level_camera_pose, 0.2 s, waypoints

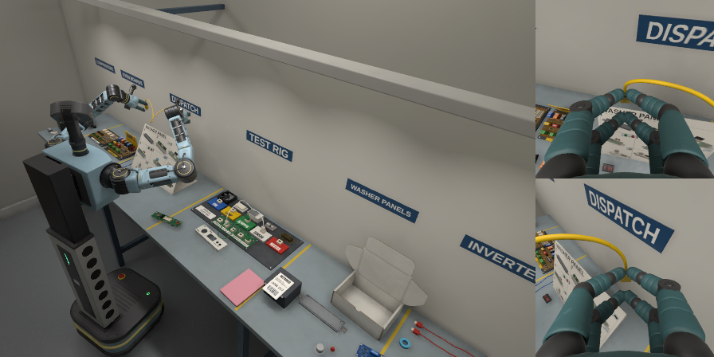R -418 793 1685, -1 54 84, 99 -9 7, 0, tips 19 -6 131, 19 10 132, -19 4 131, -19 -5 131. L -680 799 1841, 40 61 69, 86 1 -51, 1, tips 19 9 130, 19 -8 131, -19 -4 131, -19 5 131. Base. Camera 1219, 3 57 82, 100 -5 0
R395698671499554584599491507000t500500500i500500500m500500500r500500500 L330700710540561569586501449001t500500500i500500500m500500500r500500500 B500500500

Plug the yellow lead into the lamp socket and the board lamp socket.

R398700671499558582600499502000t500525484i500462473m500464471r500536472 L331700711537558573589501454000t500477486i500534475m500536472r500464472
